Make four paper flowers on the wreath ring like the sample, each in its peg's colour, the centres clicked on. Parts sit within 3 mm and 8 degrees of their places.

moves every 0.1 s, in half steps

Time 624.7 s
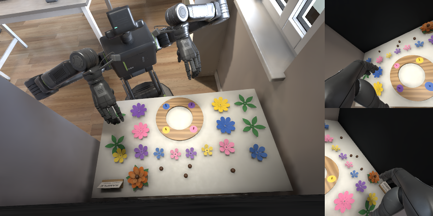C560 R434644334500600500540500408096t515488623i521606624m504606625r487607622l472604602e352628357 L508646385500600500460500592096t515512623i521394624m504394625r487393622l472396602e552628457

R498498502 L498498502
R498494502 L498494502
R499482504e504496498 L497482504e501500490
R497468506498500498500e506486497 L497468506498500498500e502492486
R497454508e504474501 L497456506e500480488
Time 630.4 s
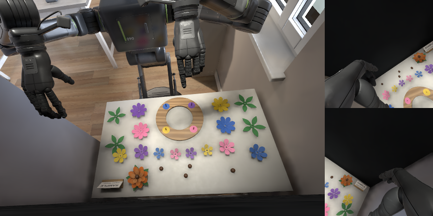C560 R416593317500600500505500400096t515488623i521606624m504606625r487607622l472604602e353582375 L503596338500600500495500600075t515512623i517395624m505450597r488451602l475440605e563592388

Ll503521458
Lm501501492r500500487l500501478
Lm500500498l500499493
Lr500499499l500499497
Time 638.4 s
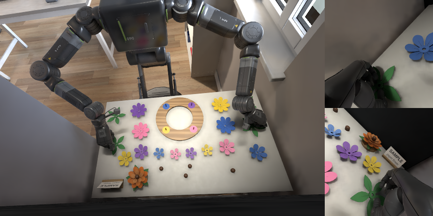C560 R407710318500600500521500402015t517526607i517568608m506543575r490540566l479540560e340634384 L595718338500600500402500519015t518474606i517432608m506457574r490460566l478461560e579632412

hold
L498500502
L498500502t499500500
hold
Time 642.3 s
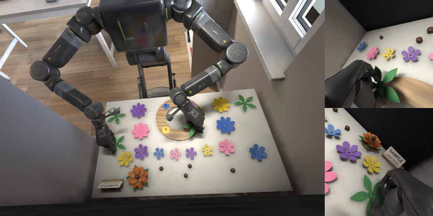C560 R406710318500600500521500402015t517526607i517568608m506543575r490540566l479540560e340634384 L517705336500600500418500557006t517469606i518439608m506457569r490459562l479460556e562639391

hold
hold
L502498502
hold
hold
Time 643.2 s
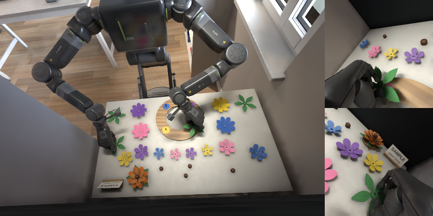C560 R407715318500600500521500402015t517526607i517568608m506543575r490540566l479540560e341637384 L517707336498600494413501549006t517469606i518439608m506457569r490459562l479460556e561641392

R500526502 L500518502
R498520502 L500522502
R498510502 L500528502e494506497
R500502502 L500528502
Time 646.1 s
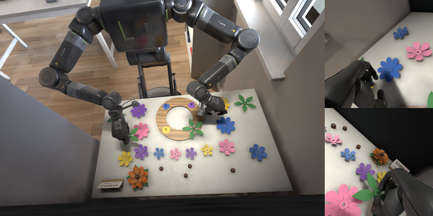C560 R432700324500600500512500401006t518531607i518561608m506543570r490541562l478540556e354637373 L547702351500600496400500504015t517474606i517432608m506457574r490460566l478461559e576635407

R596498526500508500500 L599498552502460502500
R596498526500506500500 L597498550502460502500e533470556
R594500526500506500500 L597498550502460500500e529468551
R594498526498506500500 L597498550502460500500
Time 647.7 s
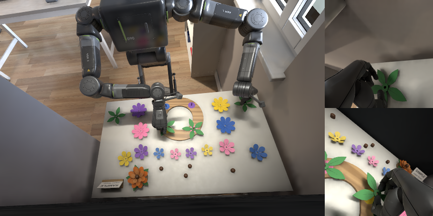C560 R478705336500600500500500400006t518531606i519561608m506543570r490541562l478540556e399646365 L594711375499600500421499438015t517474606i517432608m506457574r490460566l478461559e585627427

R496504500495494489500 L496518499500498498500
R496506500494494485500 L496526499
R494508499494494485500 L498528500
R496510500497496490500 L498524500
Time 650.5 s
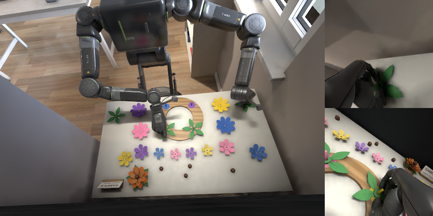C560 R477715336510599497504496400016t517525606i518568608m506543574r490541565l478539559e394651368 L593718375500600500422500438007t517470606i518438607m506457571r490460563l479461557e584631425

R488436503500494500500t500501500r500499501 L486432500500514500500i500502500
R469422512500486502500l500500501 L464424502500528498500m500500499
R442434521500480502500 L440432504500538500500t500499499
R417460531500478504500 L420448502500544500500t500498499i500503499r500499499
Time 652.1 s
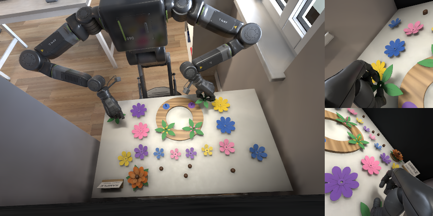C560 R413702358502600500554499416015t517526606i518568608m506543574r490540566l479539560e327626397 L533701375500600500407500536006t518469606i518439608m506457569r490459562l478460556e579636414

R417538529500478504500 L411510499500540500500
R442548519500482504500 L426522501500538500500
R469542510500488502500 L450524500500528500500
R486526504 L476516499
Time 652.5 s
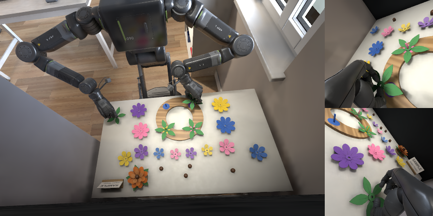C560 R400710362500600500564500423015t517526606i518568608m506543574r490540566l479539560e321623407 L518704375500600500418500557006t518469606i518439608m506457569r490459562l478460556e572643407

L494504499500504502500
hold
hold
hold
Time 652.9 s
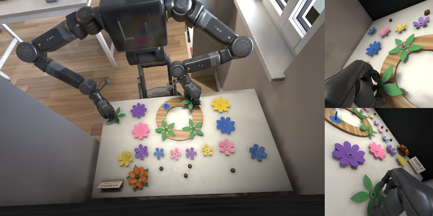C560 R399711362500600500564500423015t517526606i518568608m506543574r490540566l479539560e321624408 L517705375499600500419499559006t518469606i518439608m506457569r490459562l478460556e572643407

hold
R504498500
R504498498 L502500498
hold
hold
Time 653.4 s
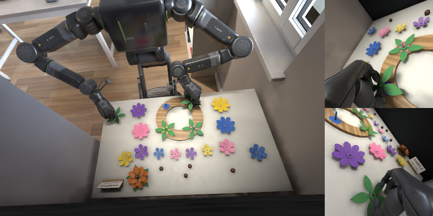C560 R400711362500600500564500423015t517526606i518568608m506543574r490540566l479539560e321624407 L517705374499600500419499559006t518469606i518439608m506457569r490459562l478460556e572643407

L500500500
hold
R500502500 L500500500500502498500
R500510500500498500500 L502502500500508498500
R500520502 L504504500500516498500
R500528502 L504506500500520500500e513484508
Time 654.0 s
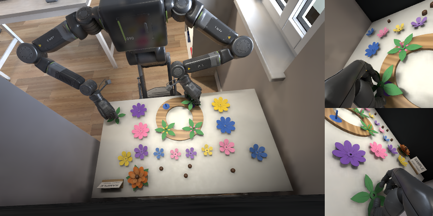C560 R400713362500600500565500424015t517526606i518568608m506543574r490540566l479539560e322625407 L517705374500600500422500563006t518469606i518439608m506457569r490459562l478460556e572643407

R502530500 L504506500500520500500
R502526500e506522499 L502510500
R500520498e504518501 L502514500
Re500510504 L500520500
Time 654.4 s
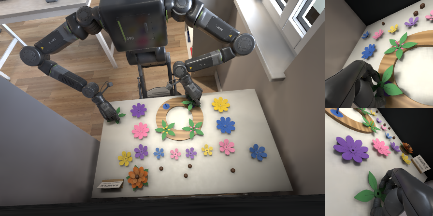C560 R400718362500600500565500424015t517526606i518568608m506543574r490540566l479539560e323628406 L518708374501600500428500569006t518469606i518439608m506457569r490459562l478460556e574641408

R500504500 L500524500
L500528500
Rt500500501i499500501 L500528500
L500524500
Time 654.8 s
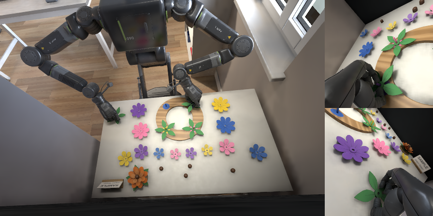C560 R400719362500600500565500424015t517526606i517568607m506543574r490540566l479539560e323629406 L518713374501600500428500569005t518469606i518439608m506457569r490459562l478460556e573643408

L500518500
hold
hold
L500500498
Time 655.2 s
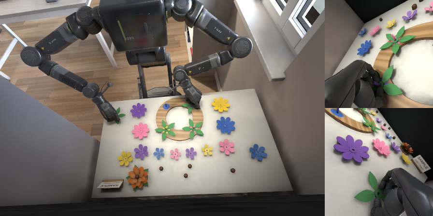C560 R400719362500600500565500424015t517526606i517568608m506543574r490540566l479539560e323629406 L518715374501600500428500569005t518468606i518439608m506457569r490459562l478460556e572644409

hold
hold
Rt501505500i501495500 Lt500499500i500501499
Lt500500501i500500501
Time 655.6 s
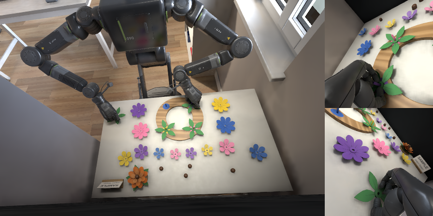C560 R400719362500600500565500424014t517526606i517567608m506543574r490540566l479539560e323629406 L518715374500600500428500569005t518468606i518439608m506457569r490459562l478460556e572644409

Ri501495500 Lt500501500i500499500
Ri500495500 Lt500503500i500498500
Ri500495500 Li500497500
Rt500498499i500499499 Lt500505500i499494500r500500501
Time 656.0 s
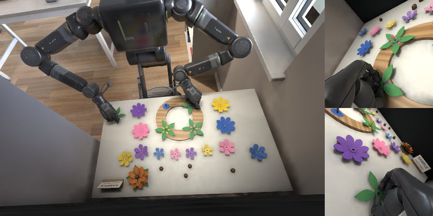C560 R400719362500600500565500424008t518530607i518562608m506543574r490540566l479539560e323629406 L518715374500600500428500569008t517471606i518438608m506457569r490459562l478460556e572644409

Rt500499499i500499499m500500498r500501498l500500498 Lt500504500i499494500m500500503r500500502l500500502
Rm500500497r500500497 Lt500504500i499494500m500500504l500501503
Rt500502500i500498500l500500497 Li499496500r500500502
Rm500500498r500500498 Lr500500502
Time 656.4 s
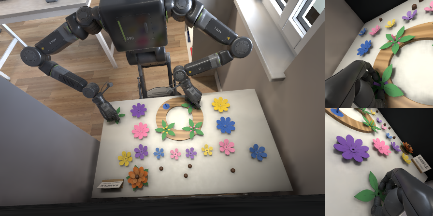C560 R400719362500600500565500424009t518529606i518562607m506543571r490540563l479539558e323629406 L518715374500600500428500569016t518475606i517432608m506457573r490459564l478461558e572644409

R500486500 L502488500m500500501l501500501
R500460500 L502466500500502500500
R516434500500494500500 L505444495500508500500t499499500i500501499r500501501
R541420505500486500500 L513432488500522500500t499498499i500502499m500500498r500501499l500500499e530448514
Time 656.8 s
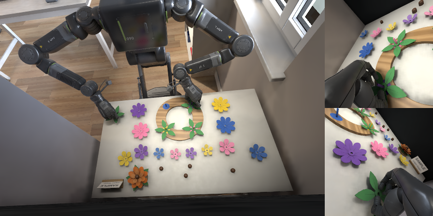C560 R401712362500600500566500425008t518530606i518562608m507543570r490540562l478539557e321625407 L518710374501600500429500571017t517475606i517431608m506457574r490459565l479461559e574642409

R572426511500480500500 L529442476500532500500t499499500i500501500m500499500r500501501l500501500e542434531
R595444514502478500500 L548462464500536500500t500499500i500501500m500500499r500500499l500500499e547430551
R609466517502478502500 L561484454500536500500t500499500i500501500m500500498r500499498l500500498
R615480516500478500500 L566492449500536500500t501500500i500500501m500500501r500500501l500500501
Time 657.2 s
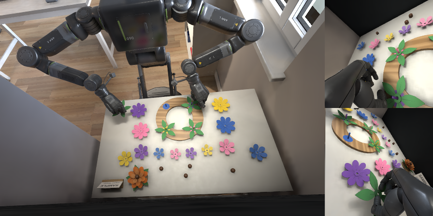C560 R417701365500600500575500434007t518530606i518562608m507543570r490540562l478539557e327625397 L526702368501600500447500585015t517474606i517432607m506457572r490460564l478461558e582629417

R617490516500480500500i501497499m500500499r500501499l500500499 L564498448500536500500
R617496516500480500500 L564498448500536502500r500500502
R615498516500480500500 L562500448500536502500
R615498518500478498500 L564500448500536500500i500500499
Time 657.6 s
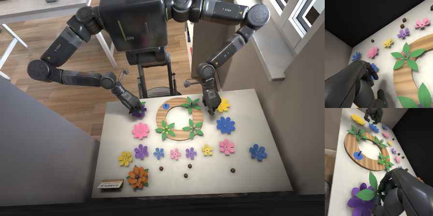C560 R440700368499600500584501446007t518530606i518561608m507543570r490541562l478539556e343632380 L538702358500600501469499595015t518474606i517432608m506456574r490460566l478461560e586622428

R615498518500478498500e604520430 L562502450500536500500
R615498516500478500500 L562502450500536500500
R613500516500480500500 L560506450500536500500
R613504516500480498500 L560508450498536500500
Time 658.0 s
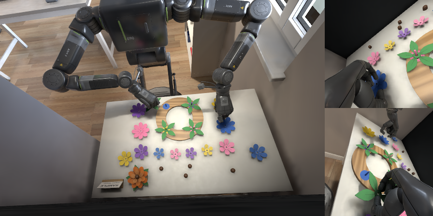C560 R462700371499600501591501458007t518530606i518561608m507543569r490541562l478539556e364635368 L551703348500600501492499600015t518474606i517432607m506456574r490460566l478461560e587619431

R599512516500480498500 L555516455498534500500
R574526513498484498500 L542524465498532500500
R545526508498490498500 L527524476500524500500
R519516504500494498500
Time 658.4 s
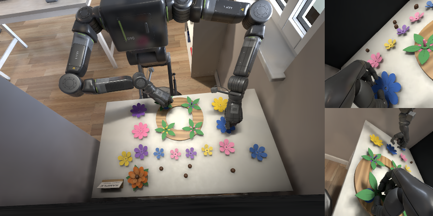C560 R478705373500600500595500468007t518530606i518561608m507543569r490541562l478539556e379639364 L560707340500600501513499599015t518474606i517432607m506456574r490460566l478461560e587619428

hold
R496498500500500500500
L498498502
R500498502
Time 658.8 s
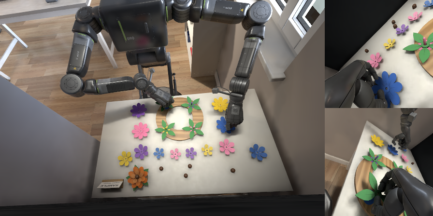C560 R479705373500600500595500469007t518530606i519561608m507543569r490541562l478539556e380639364 L560708340500600501514499599015t518474606i517432607m506456574r490460566l478461560e587619427

Li500500501
Lt500503504i499496506
Lt501512514i498485515
Lt502525518i498472516
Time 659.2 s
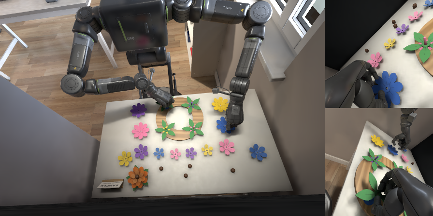C560 R479705373500600500595500469007t518530606i519561608m507543569r490541562l478539556e380639364 L560708340500600501514499599021t518477611i516426615m506456574r490460566l478461560e587619427

Lt497529513i499468509
Lt500525505
Lt498515500i501491499
Lt499507499
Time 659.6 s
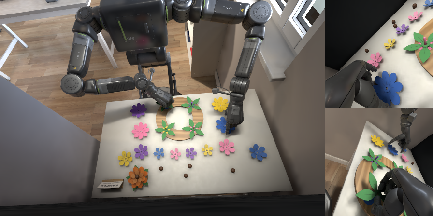C560 R479705373500600500595500469007t518530606i519561608m507543569r490541562l478539556e380639364 L560708340500600501514499599068t517509624i515395624m506456574r490460566l478461560e587619427

Lt497503499
L498500502t498497501i500502501
R496504502498494496500 L498512502498500500500t499499501
R497510504497490492500 L498526502t500497501i500504501m500500498r500500498l501499498
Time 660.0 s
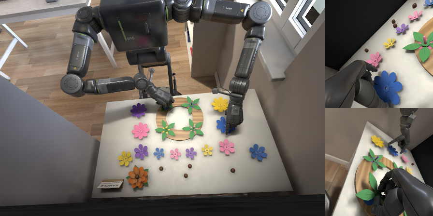C560 R479706374501600499596499471007t518530606i519560608m507543569r490541562l478539556e380639364 L560709340500600500514500599068t515510624i515396624m506456574r490460566l478461560e587620427

R496516502 L498530502498500498500m500500501r500501500l501500500
R498516500 L496526500m500500501r500500501
R498520500 L498514500r500500501l500500501
R498522502
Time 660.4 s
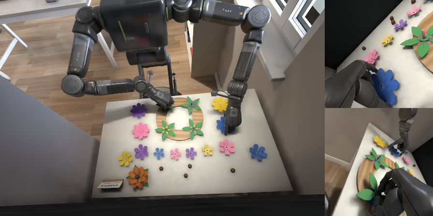C560 R479709374503600499596497473007t518530606i519560608m507543569r490541562l478539556e379641365 L560714340501600500514500599065t515508624i516399625m506456575r490460566l479461560e586622425

R498526502
R498526502
R498524502
R498518502
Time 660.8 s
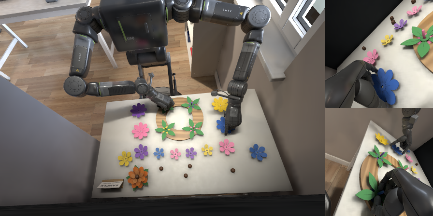C560 R479714374503600499596497473007t518530606i519560608m507543569r490541562l478539556e379644366 L560714340501600500514500599065t515508624i516399625m506456575r490460566l479461560e586622425

R498510500 L498498502
hold
hold
hold
hold
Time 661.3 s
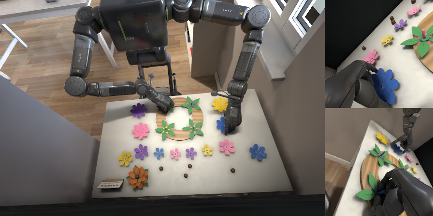C560 R479715374503600499596497473007t518530606i519560608m507543569r490541562l478539556e379645367 L560714340501600500514500599065t515508624i516399625m506456575r490460566l479461560e586622425

hold
R496498502 L496496500
hold
R496498502
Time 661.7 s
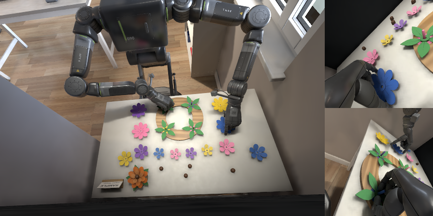C560 R479715374503600499596497473007t518530606i519560608m507543569r490541562l478539556e379645367 L560714340501600500514500599065t515508624i516399625m506456575r490460566l479461560e586622425

Rt500502500i500498499
hold
hold
Rt500500499i500499499 Lt500495500i499507500
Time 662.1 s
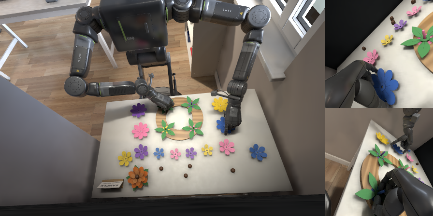C560 R479715374503600499596497473006t518531607i518561608m507543569r490541562l478539556e379645367 L560714340501600500514500599065t515508624i515399625m506456575r490460566l479461560e586622425

Rt500499500i501500500 Lt500489500i499513500
Rt500498500i500501500 Lt500489500i500511500
Rt500497500i500502500 Lt500492500i500505500
Rt500496500i499505500m500500501 Lt500499501m500500499l500500499
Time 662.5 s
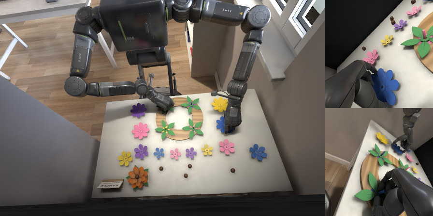C560 R479715374503600499596497473009t518529606i518562608m507543569r490541562l478539556e379645367 L560714340501600500514500599053t515500624i515408625m506456575r490460566l479461560e586622425

Rt499496500i499505500 Lt500498501i500505501m500500497r500500497l500500498
Rt499496500i499505500m500500502r500500502l500500502 Ll501500497
Ri499504500m500500503r500499503 Lt500495500i500506500m500500497r500500497
Rt500497500m500500503 Lt500494500i500505500m500500497r500499497l501499498
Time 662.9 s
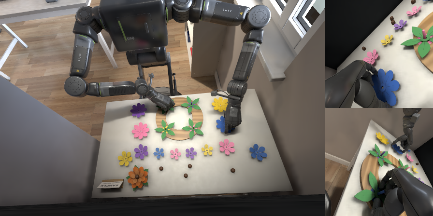C560 R479715374503600499596497473016t517524606i517567608m507543572r491541564l478539557e379645367 L560714340501600500514500599054t515502625i515410625m506456571r490460563l479461557e586622425

Rl500500502
Ri500501500m500500502r500500502
Rt500501500i500499500l501500502
Rt500503500i500497499m500500499r499500499l501500499
Rm500500497r499500497l501500498
hold
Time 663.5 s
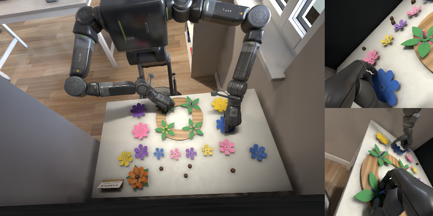C560 R479715374503600499596497473014t517525606i517566607m507543573r490540564l479539558e379645367 L560714340501600500514500599053t515501624i515409625m506456569r490459561l479460556e586622425

R498494500i500502500m500500502r500500502l500500501 L498492502
R498478500i500502501r500500502 L496468502500502500500
R498458500500502500500 L491438505500506500500e508470519
R493438495500512500500r500500501l500500501 L464422515500512500500
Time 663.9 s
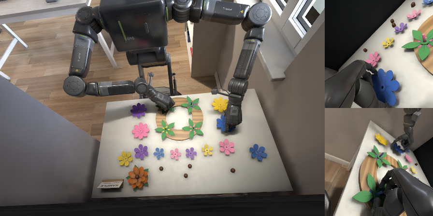C560 R479712374503600499596497473014t517526606i517568608m507543574r490540565l479539559e379643366 L560709340501600500516500599053t515501624i515409625m506456569r490459561l479460556e587620427

R484430488500522500500 L431424529500520500500
R468442472500530500500 L402442540500526500500
R452462456500532502500 L391462546500528500500
R443482445502532502500 L383482549502528500500
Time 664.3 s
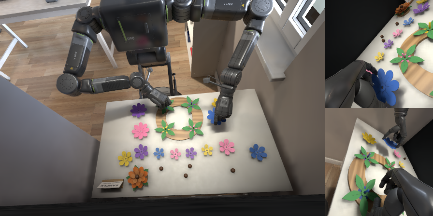C560 R473701369502600498590497457014t517526606i517568608m507543575r490540566l478539559e373639366 L544697347501600499530501595053t515501624i515409625m506456569r490459561l479460556e588616431

R442494441502532500500 L383490549502526500500
R440500441500532500500 L381496549500526500500
R440500441500534502500 L381498549500526502500
R440500443500534502500 L381498549500526502500e486516453
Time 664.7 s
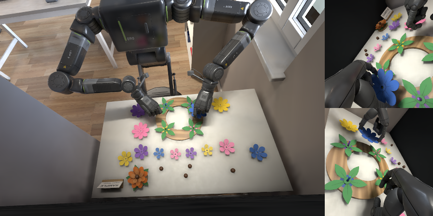C560 R462701357501600499579498438014t517526606i517568608m507543575r490540566l478539560e364638369 L521696356501600499547500588053t515501624i515409625m506456569r490459561l479460556e587619427

R440500441500532502500 L383498549502526500500e483518444
R440504441500532500500 L381498549500526500500e476524435
R440506441502532500500 L381500551502526500500
R440512443502534500500 L381502551500528502500
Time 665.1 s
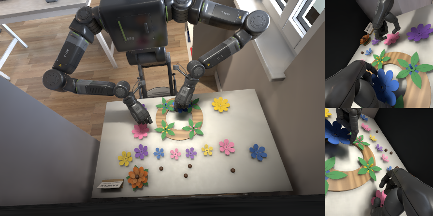C560 R451702346501600500563499423014t517526606i517568608m507543575r490540566l478539560e357638372 L499696366501600500561500579053t515501624i515409625m506456569r490459561l479460556e582624415

R445516444500532502500 L387504548500526500500
R454526457500528502500 L404514540500522500500
R470528471500522502500 L427522529500518500500
R484522486500514500500 L460520517
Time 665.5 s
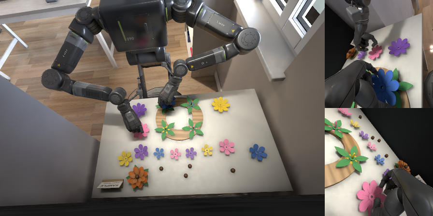C560 R442706337500600501547501412014t517526606i517568608m507543575r490540566l478539560e354639374 L480699374501600500573500569053t515501624i515409625m506456569r490459561l479460556e573632402

hold
hold
hold
hold
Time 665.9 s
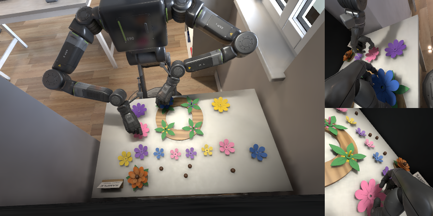C560 R441707336500600500545500411014t517526606i517568608m507543575r490540566l478539560e354640375 L478700374500600500574500567053t515501624i515409625m506456569r490459561l479460556e572634401

hold
L502500502
hold
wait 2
L498498500
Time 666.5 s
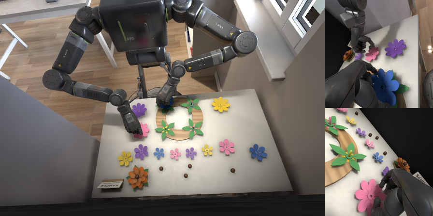C560 R441708336500600500545500411014t517526606i517568608m507543575r490540566l478539560e354640375 L478701375500600500574500567053t515501624i515409625m506456569r490459561l479460556e572634401

Rt501497505i499504506
Rt501488514i497515515
Rt501475517i497529516
Rt498471513i499532509
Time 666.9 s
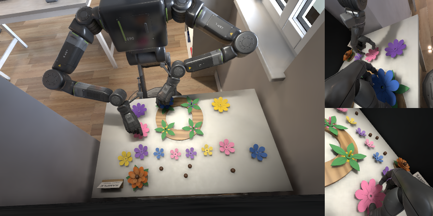C560 R441708336500600500545500411042t518509622i514590625m507543575r490540566l478539560e354640375 L478701374500600500574500567053t515501624i515409625m506456569r490459561l479460556e572634401

Rt500474505
Rt499485500
Rt498494499
Rt498497499i500501500
R498500502t498503501i500498501
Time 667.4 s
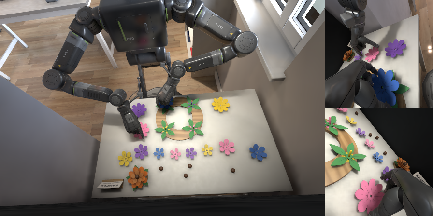C560 R441708336500600500545500411070t516489623i515605624m507543575r490540566l478539560e354640375 L478701374500600500574500567053t515501624i515409625m506456569r490459561l479460556e572634401

R500514500i500497501m500500499 L498504502500502500500
R502528500t500506501i500496501m500500497r500500498l501500498 L498510500
R504532501t500502501i500498501m499500500r500500501l501500500 L498516500
R502526502t500499500m500500501r500500501 L500518500e496504499
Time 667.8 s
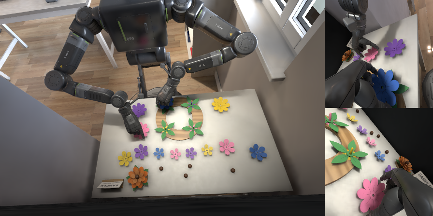C560 R442712336500600500545500411063t515494625i515601625m506543573r490540565l479539559e356642375 L478702374500600500574500567053t515501624i515409625m506456569r490459561l479460556e572635401

Rt500498500r500500501 L500524502
R498506500 L498526502
L498526502
L498518500
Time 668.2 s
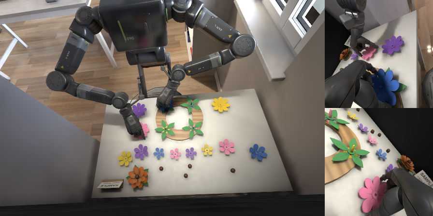C560 R442714336500600500545500411065t515492624i515601625m507543575r490540566l479539559e356643375 L478707374500600500574500567053t515501624i515409625m506456569r490459561l479460556e571637401

hold
L500502502
hold
hold
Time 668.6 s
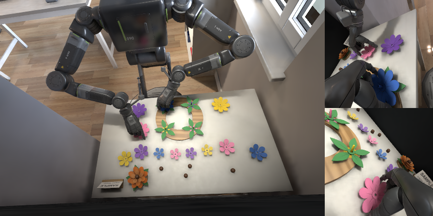C560 R442714336500600500545500411065t515492624i515601625m507543575r490540566l479539559e356643375 L478709374500600500574500567053t515501624i515409625m506456569r490459561l479460556e571638401

hold
Rt500505500i500494500 Lt500498500i500502500
Rt500511500i500489500 Lt500501500i500501500
Rt500511500i500489500 Li500499500
